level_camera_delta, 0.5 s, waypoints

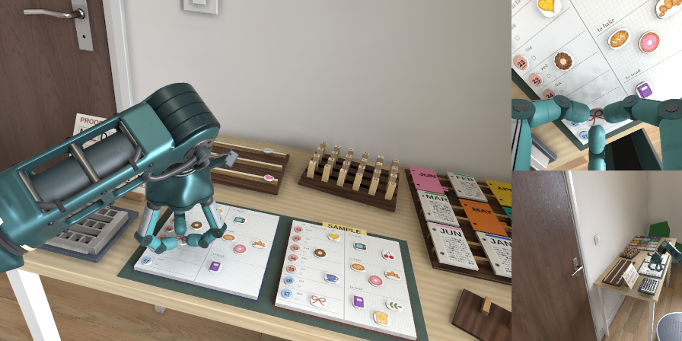R -83 379 402, 0 100 1, 25 1 -97, 18, tips 0 -17 136, 14 8 135, -15 9 136. Base. Camera 410, 4 51 86, 100 -8 0

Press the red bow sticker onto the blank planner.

R496505470499500500485t500503499i497498498m505495496 B500500500
